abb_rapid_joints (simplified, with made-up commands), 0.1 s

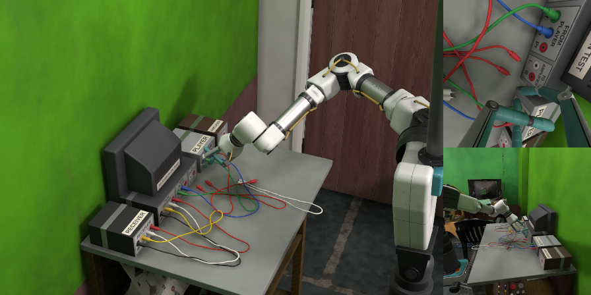R joints 100 43 -118 107 46 -66 98, 743 -230 70, 58 -18 -80, 77 -22 60, 41, tips 0 53 154, 12 7 199, -11 6 199. Torso joints 293. Base. Camera -83 1517 1454, 34 -76 -56, -92 -40 -1
MoveAbsJ [100.2,42.5,-118.1,106.5,45.5,-65.8,97.7], v10, fine, tool0;
g_MoveTo 40.5;
Set_thumb [0.0,53.4,154.1];
Set_index [11.8,6.8,199.4];
Set_middle [-11.4,6.2,199.5];
Set_torso [292.5];
Set_base [0.0,0.0,0.0];

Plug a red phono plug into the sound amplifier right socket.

MoveAbsJ [98.0,33.5,-116.3,103.8,47.1,-74.7,110.0], v400, fine, tool0;
g_MoveTo 40.7;
Set_index [11.8,6.5,198.8];
Set_middle [-11.4,5.9,199.5];
Set_base [-0.1,-0.1,0.0];
